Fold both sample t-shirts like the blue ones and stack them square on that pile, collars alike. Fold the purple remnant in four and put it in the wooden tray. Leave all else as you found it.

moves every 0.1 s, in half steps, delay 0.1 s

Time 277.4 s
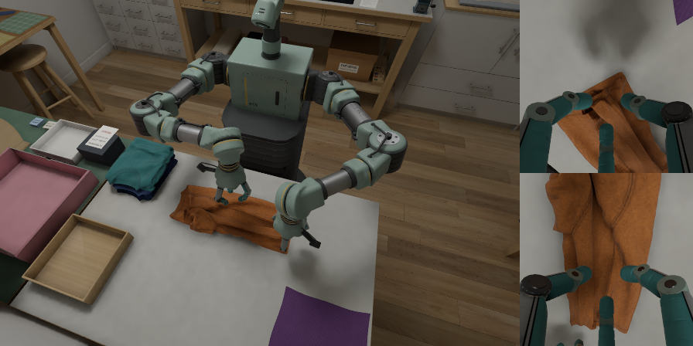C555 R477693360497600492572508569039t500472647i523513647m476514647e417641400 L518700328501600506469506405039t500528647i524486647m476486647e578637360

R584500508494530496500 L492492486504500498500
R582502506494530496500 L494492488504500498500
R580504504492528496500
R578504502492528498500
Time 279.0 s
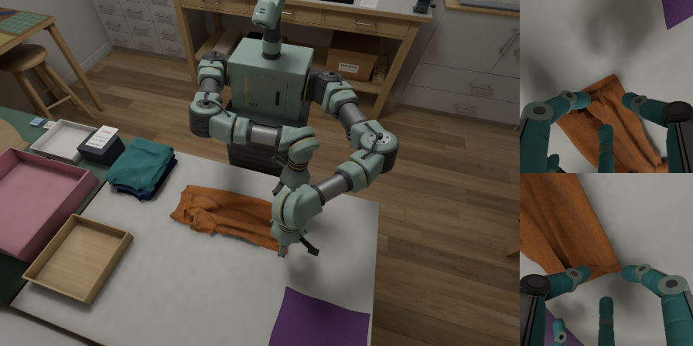C555 R523699360494598482598510519041t500471647i524514647m475514647e460635392 L516699325503599510469510406042t500529647i525485647m475485647e573636359

R498496504
R498498504t500501500 L498500502i499501500
R498506502 L498508504
R498516500i500500499m501500499 L494518504t500499500i498501500m501501500
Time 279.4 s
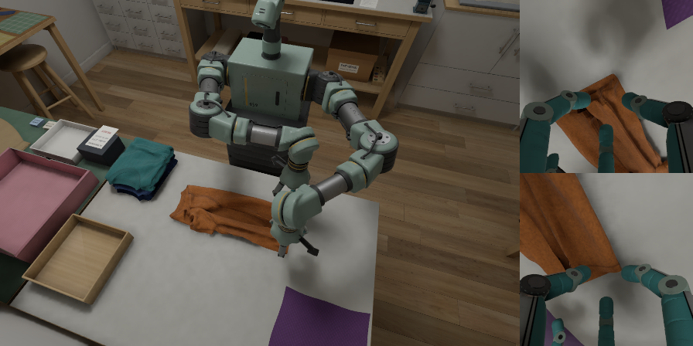C555 R523699360494598482598510520041t500472647i524514647m475514647e460635392 L516699325503599510469510406042t500529647i525486647m475485647e572636359

R496528498 L492528506i499500500
R496534496 L492536506i499501500
R496540496 L492540508500500498500i500500499
R496542496 L490542508
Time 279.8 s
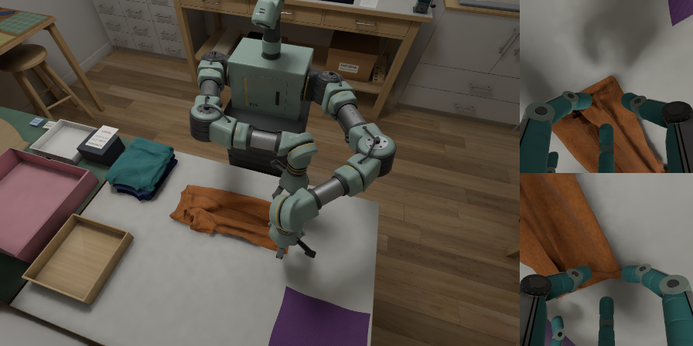C555 R523704359494598482598510520040t500472647i524514646m476514646e459639391 L515705325503599510469511406039t500528647i524486647m476486647e572639358

R496542496 L490542508
R496540496t500501500 L490540508t500499500i499500500m501501500
R496534498t500504499i495497499m504497499 L492536506i500500501m501500500
R498528498t500503500i498499500m502498500 L492528506t500497500i498501501m502501500
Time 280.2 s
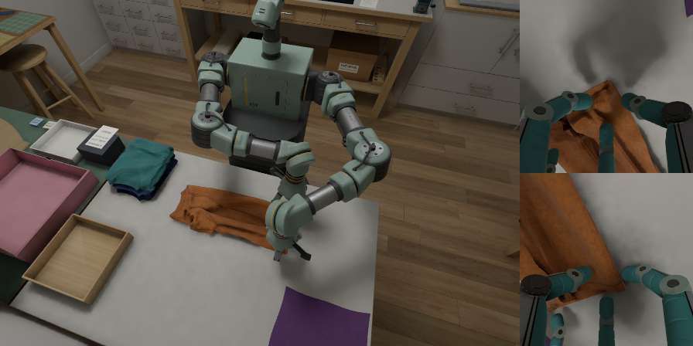C555 R522712357494598482598510520039t500473647i524514646m476514646e459645391 L513713326504599510469511406038t500527647i523486646m476487647e571644358

R496516500t500505498i494497498m506496498 L494518506t500495499i494504498m507504498
R496506500t500512496i487492494m514492494 L496506506t500497500i497502500m502502500
R494498500t500501500i499499500m501500500 Lt500495499i493504498m506503498
R494498500t500509497i489493495m511494495 L498498506t500486495i483510492m516509492
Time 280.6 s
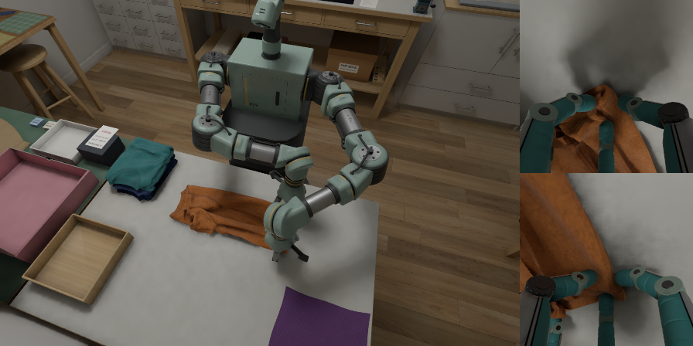C555 R522715357494598482598509520018t500482644i515509643m486508643e459648390 L513716327504599510469511406030t500523646i520489646m480489646e570646357

Rt500518491i479488487m521488487 L498498506t500476487i471517480m529517481
R496498502t500525485i471483478m529483478 L496498506t500474485i470517476m530517477
R496498502t500519488i477487482m523487482 L496498506t500481489i477512483m523512483
R494498502t500519489 L496498506
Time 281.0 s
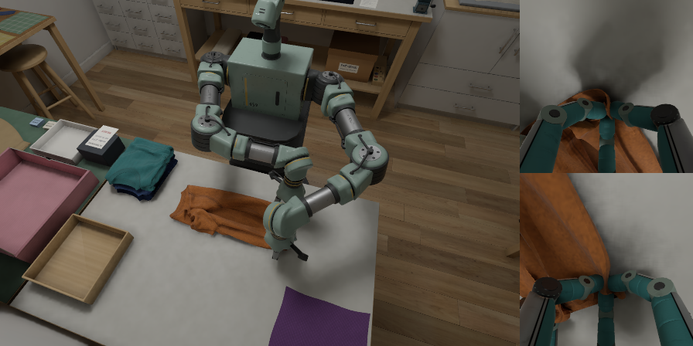C555 R521715357494598482598509520003t500489641i509504640m492504640e459648390 L512716327504599510469511406003t500511642i508496640m492496640e570646357

R494500502 Li476513482m524513482
R494500502i476487482m523487482 L498496506t500480488i476514481m524514481
Rt500519488m524486481 L496496506t500480487i475514480m525514480
R496498500i475486481 L496498508t500479487
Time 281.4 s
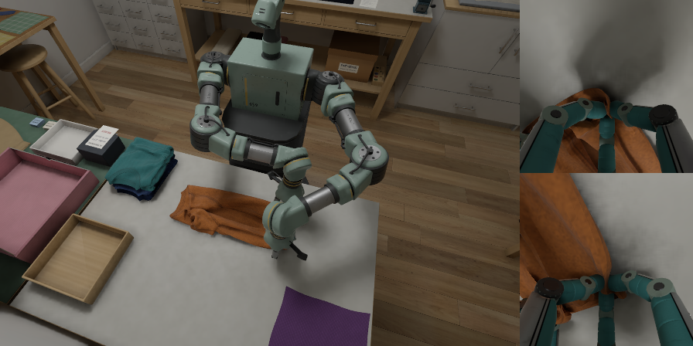C555 R520716357494598482598509520003t500490642i509504641m492504641e458648390 L512716328504599510469511406003t500511643i508496641m492496641e570646357

R494498500t500520487
R494500500 L498500506
R494500502 L498498506i474514479m526514479
R496500502 L496498506
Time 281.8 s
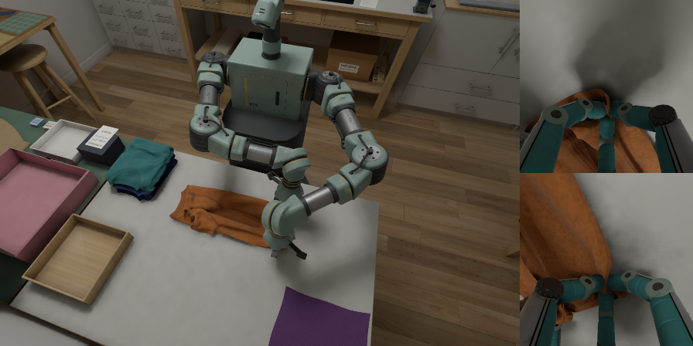C555 R520716356494598482598509520003t500489642i509504641m493504641e457648390 L512716328504599510469511406003t500511643i508496642m492496642e570647357

Lt500478486
L498498504
hold
Li474515478
R498498502
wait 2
R492488504500500502500 L492486504500500502500
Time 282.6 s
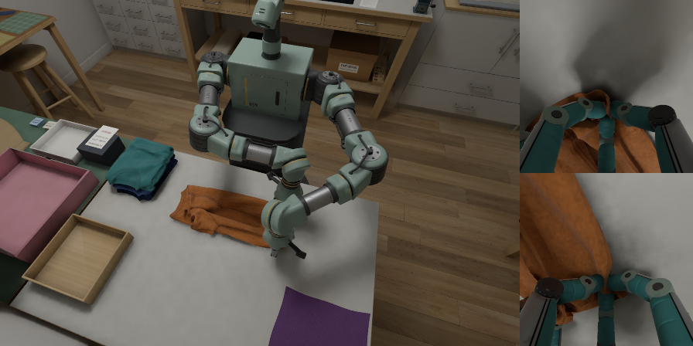C555 R519716356494598482598509520003t500489642i509504641m493504641e457648390 L511717329504599510469511406003t500511643i508496642m492496642e570647357

R484476506502500504500 L486476508500500504500
R476464508502500506500m525486480 L476464510502500506500
R472458513502500506500 L472458513502500506500
R470454515502500506500t500521487i474486480 L468452513502500506500
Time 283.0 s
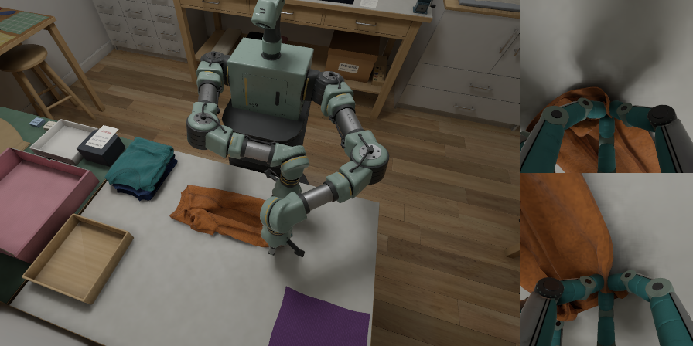C555 R517712357492598483597512520003t500489642i509504641m493504641e456646390 L509713330501599511469511406003t500511643i508496642m492496642e570645357

R466450515502500508500 L466450515500500508500
R462448515500500508500i474486479m525486479 L462450515500500508500
R458448517500500508500t500522486 L458448517500500508500
R454446517500500508500i473486478 L454446517500500508500
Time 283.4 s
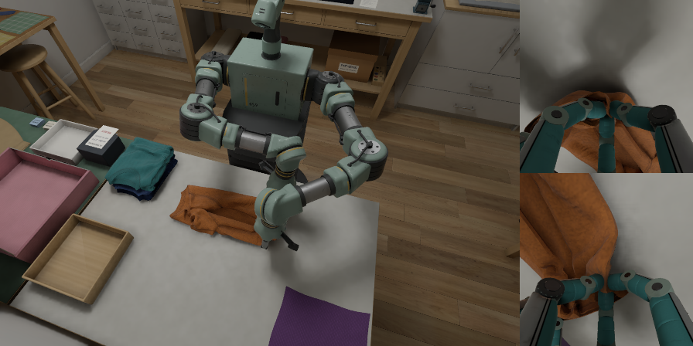C555 R510704359487598483597516520003t500489643i509504642m493504642e453638392 L503705332497599511468510406003t500511643i508496642m492496642e567642357

R452446519500500508500 L450446519500500508500
R450446519500500510500 L450446519500500508500
R450446521500500510500 L448446521500500508500
R448446519 L450446521498498508500
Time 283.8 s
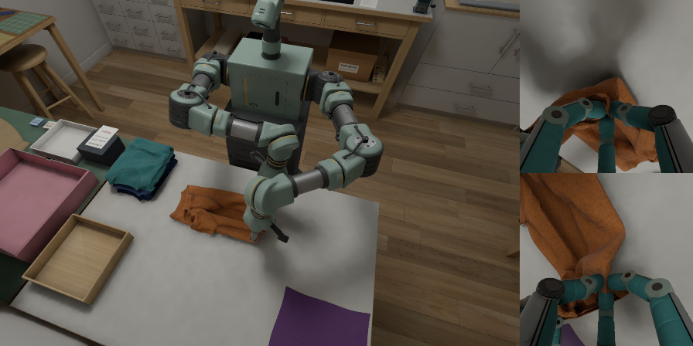C555 R502695362482597483596521520003t500490643i509504642m493504642e447629394 L494695334492599512468508406003t500511643i508496642m492496642e563638358

R448448519500500506500e458468519 L450448521
R448450519 L450448521500500504500
R450452519500500504500 L450452519500500504500
R452452519 L450454517
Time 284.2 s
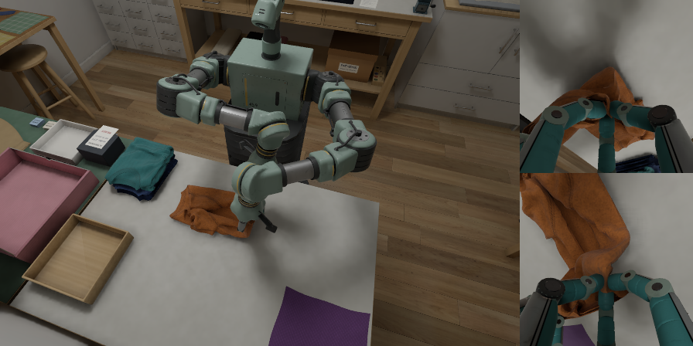C555 R493686365479596483595524520003t500490643i509504642m493504642e440621398 L485687338489599511468507406003t500511643i508496642m492496642e557633359

R456456519498500504500 L454456519
R458460517 L458460519500500502500
R460464515 L460464517
R464468515500500502500 L464470513500500504500
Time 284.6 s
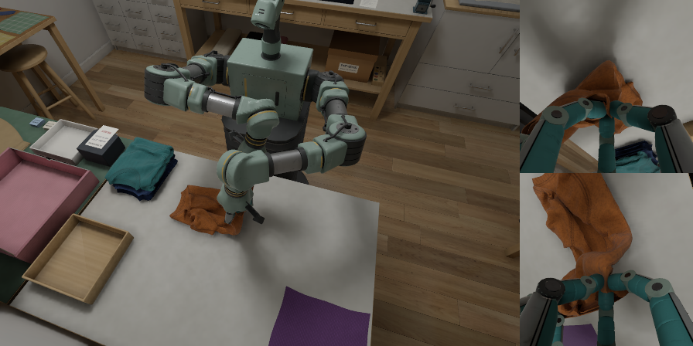C555 R485679367477596482594526520003t500490643i509504642m493504642e434615402 L477679340487599511468506405003t500511643i508496642m492496642e550629360

R470474513 L470474513
R480482508 L482482508
hold
hold
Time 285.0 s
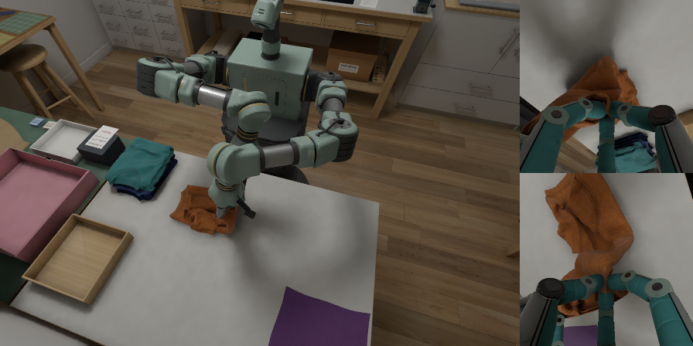C555 R480675369477596482594527520003t500490643i509504642m493504642e429611405 L472675342486598511468506405003t500511643i508496642m492496642e545627362

hold
hold
hold
L500496504
R494498504 L494498506498500500500
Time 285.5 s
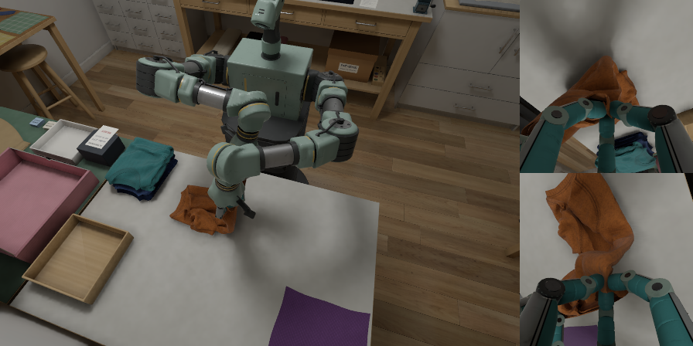C555 R480675369477596482594527520003t500490643i509504642m493504642e429611405 L472675342485598511468506405003t500511643i508496642m492496642e545627362

R482500508 L482500510498500498500
R466504513498500498500 L466506513498500496500
R454510517498500496500 L454510517498500496500
R448514517496500494500 L448514519496500494500
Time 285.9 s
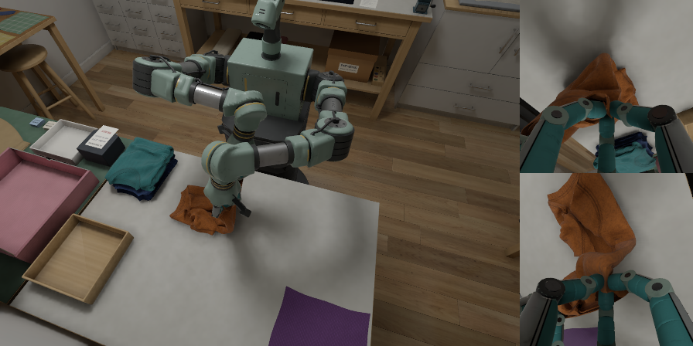C555 R476675370477596482594526520003t500490643i509504642m493504642e426611406 L468676343487599510468505405003t500511643i508496642m492496642e542627362

R444518519496500494500 L444518521496500494500
R444522519496498494500e428540517 L444522521496500494500
R442526521496500494500e428546519 L444526521496500494500
R444530519496500494500 L444530521496500496500
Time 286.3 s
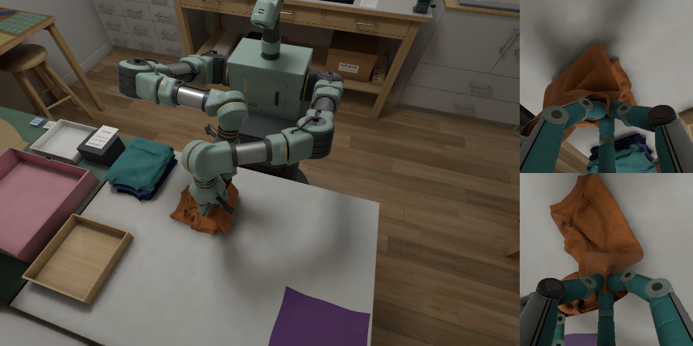C555 R466679373481596479595523520003t500490643i509504642m493504642e414615410 L458680346490599508468505405003t500511643i508496642m492496642e532628365

R444536519496500494500 L444538519494500496500
R446542517 L448542519494500496500
R450548517496500496500 L452548519496500494500
R454550517496500496500 L456550519496500494500
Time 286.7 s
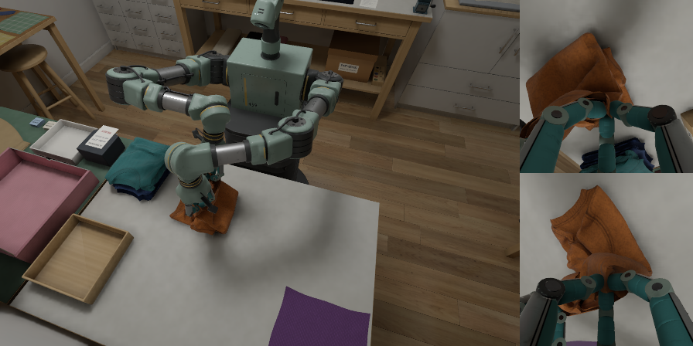C555 R456686376484596477596520519003t500490643i509504642m493504642e402624414 L448687349494600505468503405003t500511643i508496642m492496642e521631368

R460550515496500494500 L460552517496500494500
R464548513498500494500 L464548515494500496500
R468546511498500494500 L468546513494500496500
R472542511498500494500m526485478 L474540511494500496500
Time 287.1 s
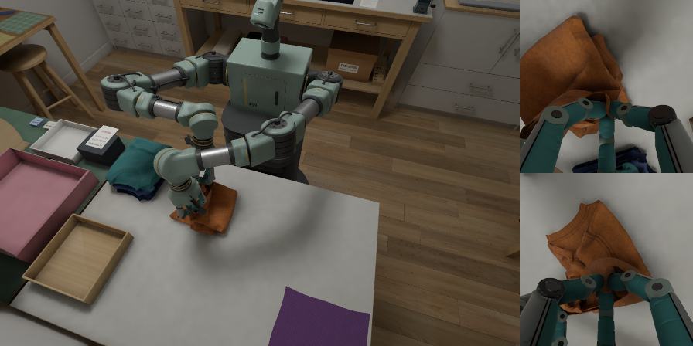C555 R449696378488596475597517519003t500490643i509504642m493504642e393633419 L441696351497600503468502405003t500511643i508496642m492496642e511637372

R478536508498500494500 L480536508496500494500
R484528508498500496500 L486528506
L494516506498500498500
hold
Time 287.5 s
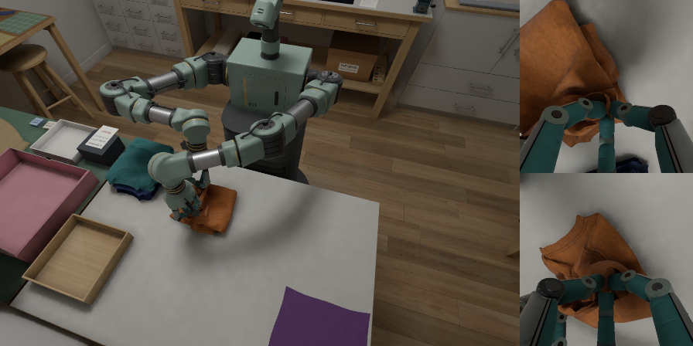C555 R445702379491596474597514519003t500490643i509504642m493504642e387641423 L437703352500600501468501405003t500511643i508496642m492496642e504641376

L504498502
R504498500
hold
hold
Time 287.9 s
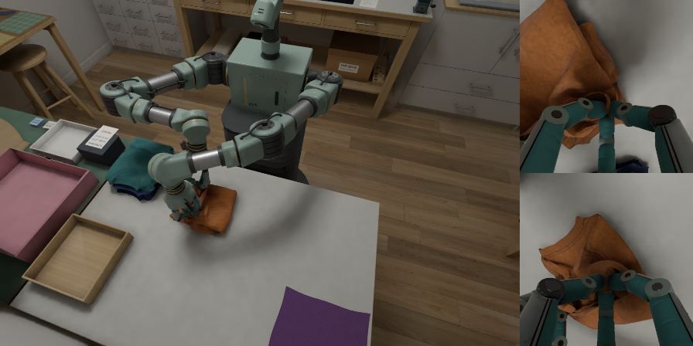C555 R445703379491596474597514519003t500490643i509504642m493504642e386642423 L437703352500600500468500405003t500511643i508496642m492496642e503642376

hold
hold
L506498502
R504498502 L508498502
hold
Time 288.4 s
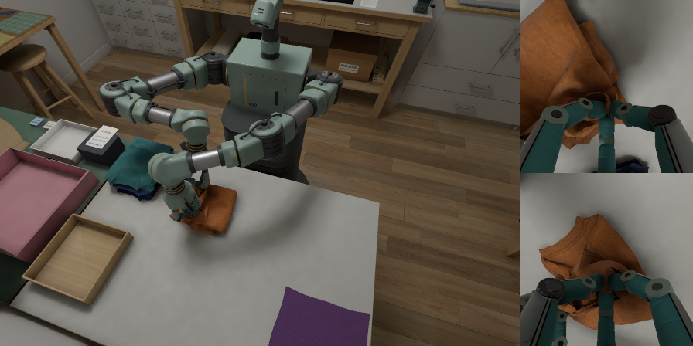C555 R445703379491596474597514519003t500490643i509504642m493504642e386642423 L437704352500600500468500405003t500511643i508496642m492496642e503642377

hold
hold
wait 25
R502502502 L502500504
R500506502 L500506504
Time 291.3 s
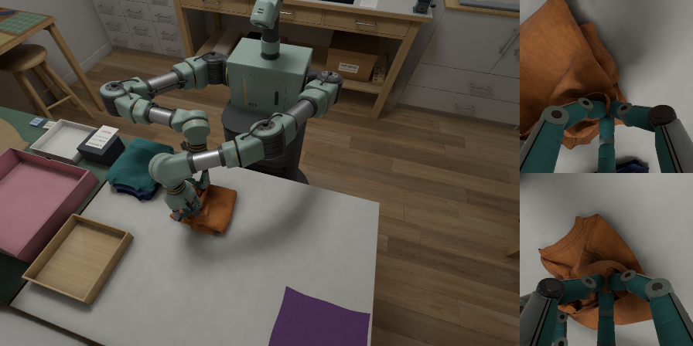C555 R445703379491596474597514519003t500490643i509504642m493504642e387642423 L437704352500600500468500405003t500511643i508496642m492496642e504642376

R498512502 L498512506
R496514504 L498514506
R496514504 L498514504
R498510504 L500510504
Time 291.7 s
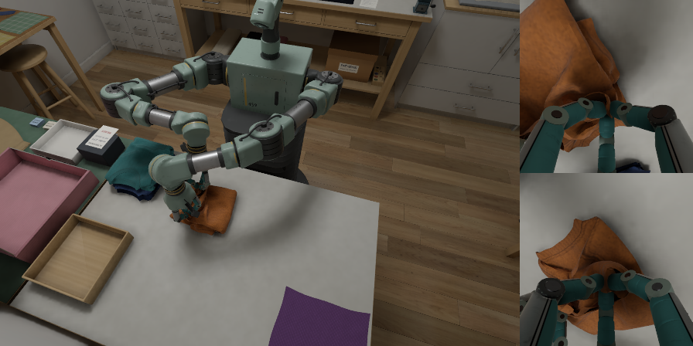C555 R444705379491596474597514519003t500490643i509504642m493504642e386644424 L436706353500600500468500405003t500511643i508496642m492496642e503643377

R500506502 L502506504
R500500500
Ri474486479m525486479 L504498504t500479486i474514479
Rt500519488i476487482m523487482 Lt500481488i477513482m523513482
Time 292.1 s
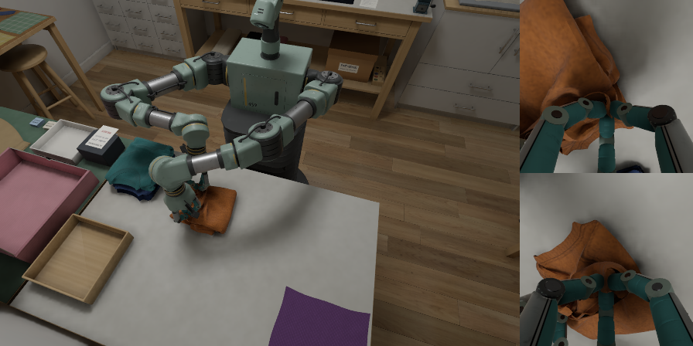C555 R443707379491596474597514519003t500490643i509504642m493504642e385646424 L436707353500600500468500405003t500511643i508496642m492496642e502644377

R502496500t500514492i482490488m517490488 L504496504t500486492i482510488m517509488
Rt500512493i484492490m515492490 L504496504t500488494i485508491m515508491
R502496500t500508496i489495494m510495494 L504496504t500492496i490505494m510505494
Rt500497501i501502501m498502501 L504496504t500502500i502498501m499498501
R502496500t500490503i509506504m489507504 L504496504t500510503i510493504m490493504
R502496500t500489503i511507504m488507504 Lt500511503i512492504m489492504
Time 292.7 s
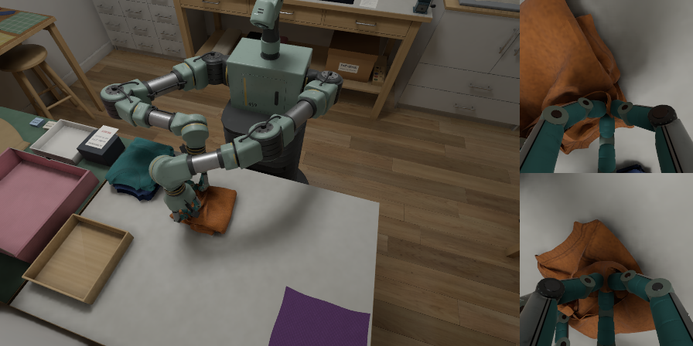C555 R443707379491596474597514519006t500487644i510505643m491505643e385645424 L436707353500600500468500405006t500513644i509495643m491495643e502644377

Rm490506503 Lt500509502m490494503
Ri504503501m496503501 Lt500503500i505497501m496498501
Rt500499500m499501500 Li501499501
Rt500497500i502502500m498501500 Lt500502500i502499500m497499500
R504496500 Lt500503500i502499500
Rt500498500i502501500m498501500 L504496504
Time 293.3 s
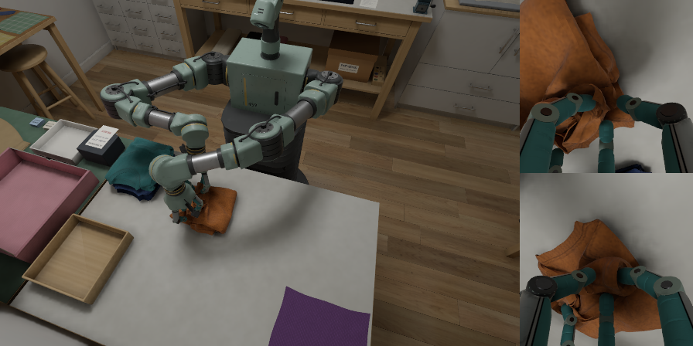C555 R443707379491596474597514519030t500477647i520512646m481511646e385645424 L436707353500600500468500405029t500523646i520488647m480489646e503644377

Lm499499500
hold
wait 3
R496496504500500502500 L498498504502500504500
R490496506502500506500 L494496506502500506500
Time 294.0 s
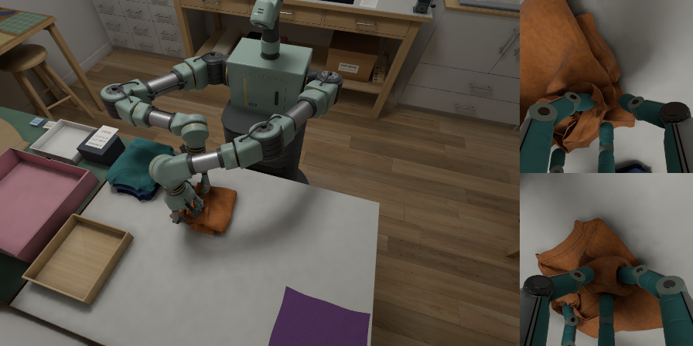C555 R443706379491596474597514519034t500475647i521513646m479512646e386645424 L436707354500600500468500405034t500525646i521488647m478488646e503644376

R484494508504500510500 L488496508504500510500
R482494508504500514500e504494496 L484494510504500514500
R480494508504500516500 L480494510504500516500
R478494508504500516500 L480492508504498516500
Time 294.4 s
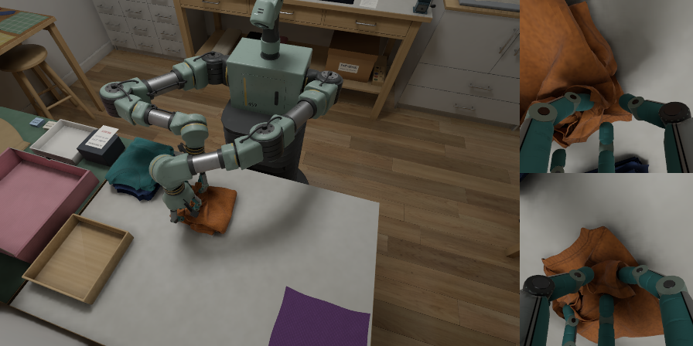C555 R440706380487596476596518519034t500475647i521513646m479512646e386644424 L433707355495600502468501405034t500525646i521488647m478487646e503645376

R478494508504500516500 L480494510504500516500
R480494508504500516500 L480494510506500516500
R482494508504500514500 L482496510504500514500
R488492506504500512500 L488492506504500510500
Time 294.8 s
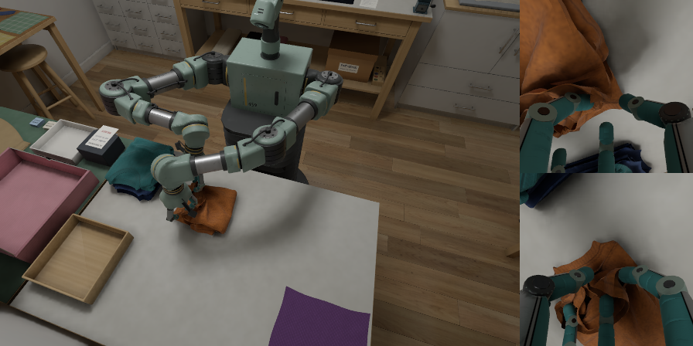C555 R436705381477595478594527520034t500475647i521513646m479512646e387641423 L429706356486599505469500405034t500525646i521488647m478487646e505646375

R492488506 L494480504502500506500
R498482504 L500464502i501500500
R500476502 L504450500500500502500
R502472502i501500500m499500500 L506448500t500501500i501499500m499499500
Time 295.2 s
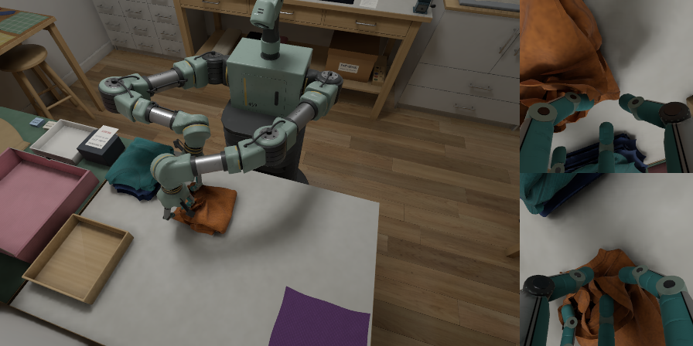C555 R434704382472594480593532520034t500475647i521513646m479512646e387638423 L426703356481598507469501405034t500525646i521488647m478487646e505646374

R502470502 L512452498500498502500
R502470502 L518460498502496502500t500501500i501499500
R502470502 L532466493502492502500
R502470500t500499500m499501500 L546470489502490502500t500501500m499500500
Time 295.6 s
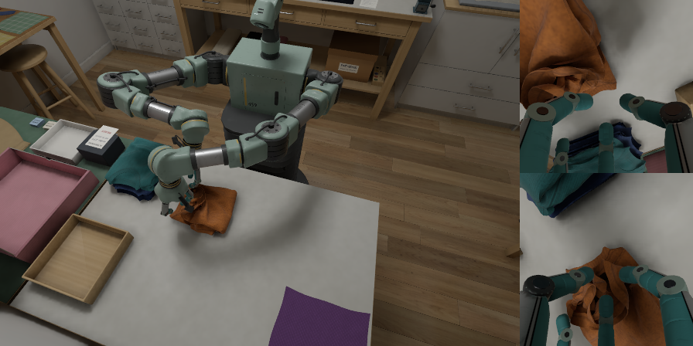C555 R433699382472594480593531520034t500475647i522513647m478512646e388634424 L428695356480598507470501405036t500526646i522487647m477487646e507641374

R502470502502496500500 L566474483504490504500i501500500
R500472502502492500500 L580478478504490504500t500501500m499499500
R498470500504486500500 L588482476504488504500t500501500e589504454
R496472498506480500500t500499500i501501500 L590484478504488504500t500501500i501499500m499499500
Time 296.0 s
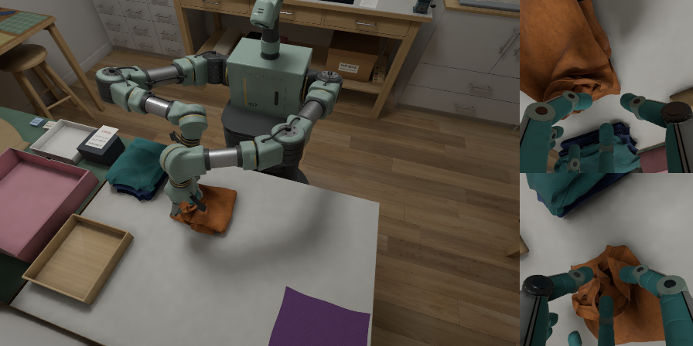C555 R433695382473594480592531522036t500474647i522513647m477513646e387631426 L437691353478597507475502403038t500527646i523487647m477487647e518638367

R492472498508476498500 L586490484506486504500t500501500
R490474496508474498500 L584496490506486504500t500501500i501499500m499500500
R490478492508472498500 L582502500508486504500t500501500
R494482488508472500500t500499500m499500500 L584504510508486504500t500501500i501499500m499500500
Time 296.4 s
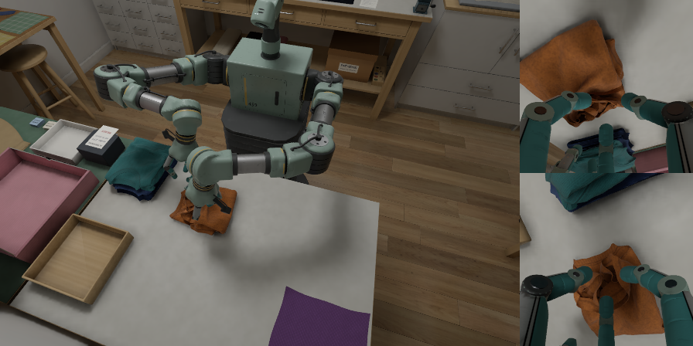C555 R432690381477595481589529536037t500473647i523513647m477513646e385631428 L452689350475596508484504401040t500528646i524486647m476486647e536639361

R496488480514470502500i501500500 L586504518508484504500t500501500
R499492472518468504500i501501500m499501500 L585506526506484504500t500501500i501499500m499499500
R503496456522466506500 L577508530506484504500i501500500
R507498444524464508500t500499500i501501500m499501500e539522445 L567510535506486504500
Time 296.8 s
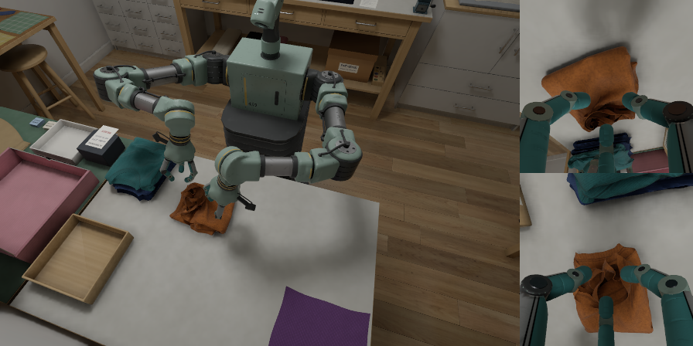C555 R430688378480597484580526554039t500472647i524514647m476513647e385632428 L467690352471595509493508401043t500529646i525485647m475486647e553642357

R513498432524464508500 L559512537504484504500
R517498428526464507500t500499500 L555514539504482504500t500501500m499500500
R521498432524466508500 L549516541502480506500
R525498437524464508500 L545518541502480506500
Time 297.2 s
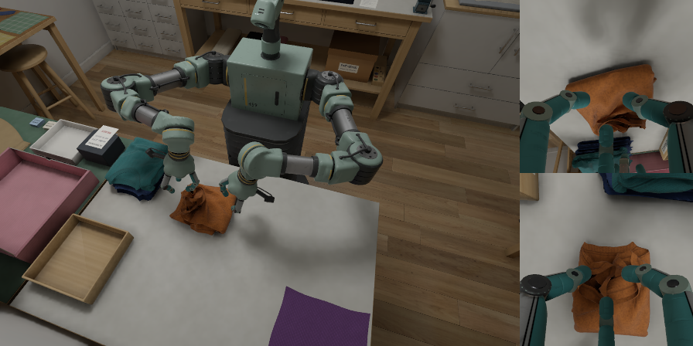C555 R432688369478597493567520571041t500472647i525514647m475514647e393635418 L476692357468594509501510401044t500530646i526485647m474485647e566646357

R533500443522464506500 L539520543500482504500
R539502445522464504500t500499500i501500500m499500500 L535520541500484504500i501499500
R549506449522466502500 L529518539502486504500
R555510451522466500500 L523516536502488504500
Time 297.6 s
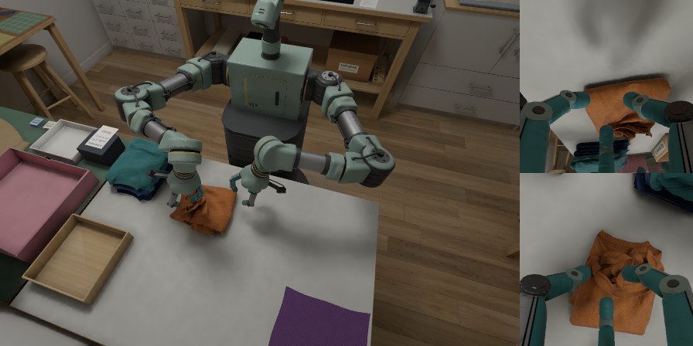C555 R437688356474597504547508588041t500471647i525514647m475514647e406636407 L485696365464593505514511402045t500530646i526485647m474485647e575651358

R561512453520466500500 L514510524500492502500
R563514459520466500500i501501500m499501500e601516452 L506504514500496500500
R563512465518468500500
R561512473516470500500
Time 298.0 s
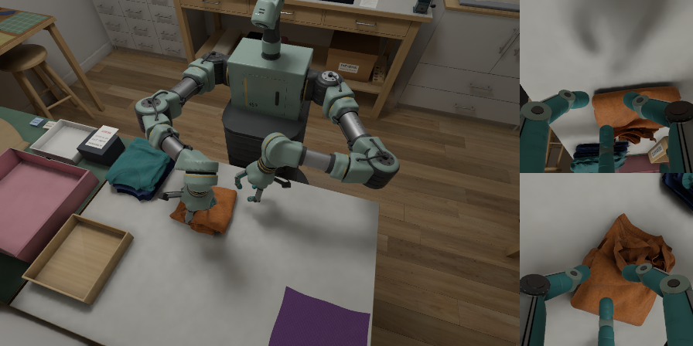C555 R448691347473595512527495596043t500470647i526515647m474515647e423639398 L488699370462592503520512403045t500531646i527484647m474485647e579653358

R560512479514472500500
R558512483512474500500t500499500
R556512485510476500500
R554512487508478498500
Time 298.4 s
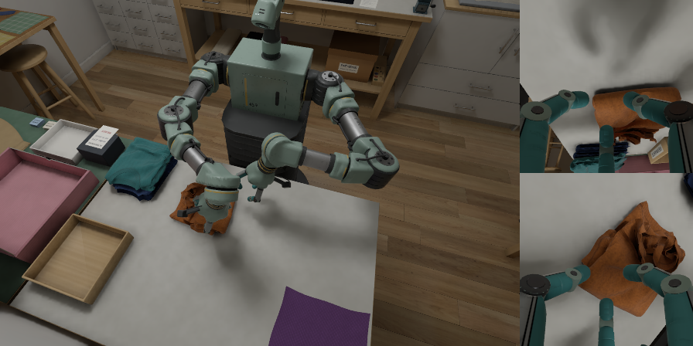C555 R459693342470594517510485598044t500470647i526515647m474515647e439641393 L488699370462592504520512403045t500531646i527484647m474485647e579653358

R552512489508480498500
R550512489508482498500
R546512491508482500500
R544512493508484500500
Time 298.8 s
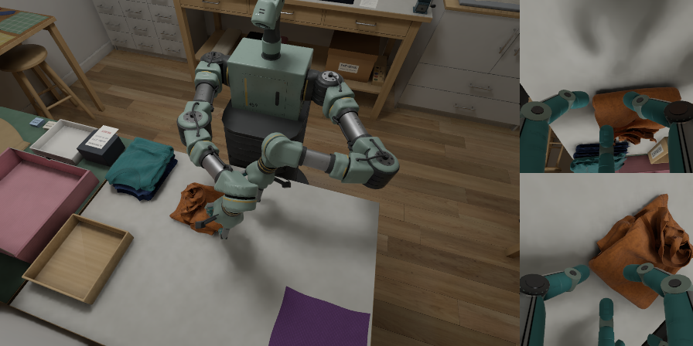C555 R468696339469593519497480598045t500470647i526515647m474515647e452645391 L488699370462592504520512403045t500531646i527484647m474485647e579653358

R540510495506484498500
R536508497506486498500
R522506502
hold
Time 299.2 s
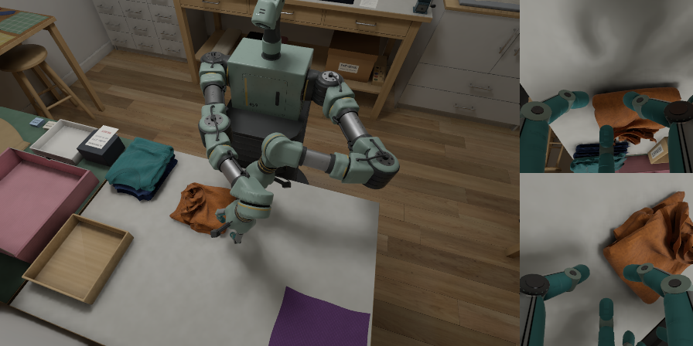C555 R476698337468593520487475596045t500470647i526515647m474515647e467648391 L488699370462592504520512403045t500531646i527484647m474485647e579653358

R498498508
hold
hold
hold
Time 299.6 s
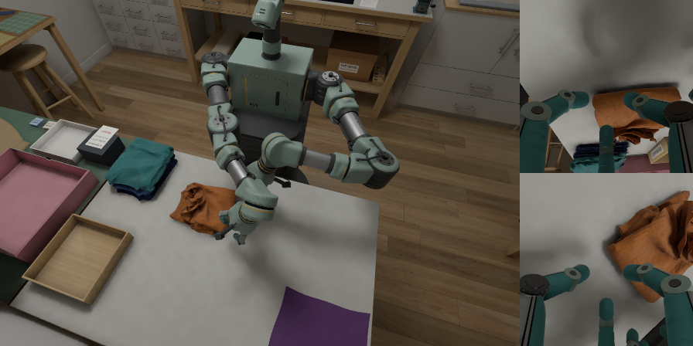C555 R477699337467592520486474596045t500470647i526515647m474515647e471649391 L488699370462592504520512403045t500531646i527484647m474485647e578653358

hold
hold
L496498502
hold
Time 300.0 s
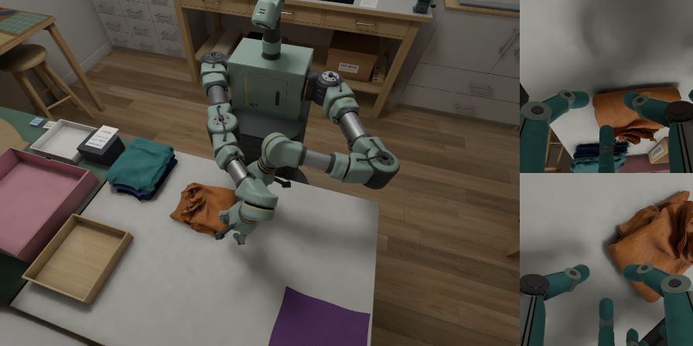C555 R477699337467592520486474596045t500470647i526515647m474515647e471648391 L488699370462592504520512403045t500531646i527484647m474485647e579653358

hold
hold
R492502512500498500500 L490502506500498500500
R486508516498496500500 L480508510500496500500
R476516520498494500500 L470516513
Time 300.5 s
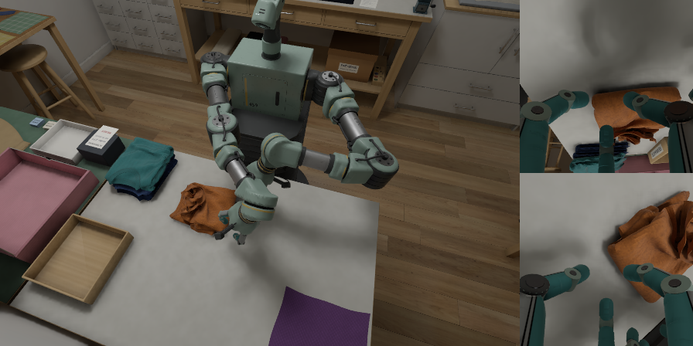C555 R477699337467592520486474596045t500470647i526515647m474515647e470649391 L487699369462592503520512403045t500531646i527484647m474485647e578654358

R474522523498492500500 L466520513500494500500
R474526521498492500500e440514499 L468526513502494500500
R478530520498490500500 L472528513502492500500
R480530516 L476532510502494500500
